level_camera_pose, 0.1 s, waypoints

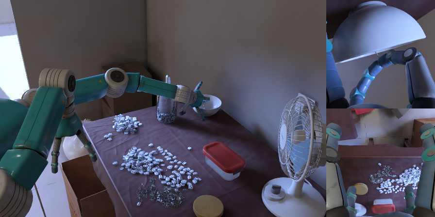R -253 561 710, 0 100 0, 31 0 95, 126, tips 0 -73 123, 72 0 123, 0 72 123, -72 0 123. L 196 767 1371, 52 53 67, -85 37 37, 0, tips 0 5 111, 89 0 114, 0 -6 111, -90 0 113. Camera 849, 0 51 86, 100 -1 0
R437640427500600500531500595126t500500500i500500500m500500500r500500500 L549692593552553567415537537000t500500500i500500500m500500500r500500500

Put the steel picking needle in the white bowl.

R437640428500600500531500595126 L549692593552553567415537537018t500511500i506500495m500490500r495500496
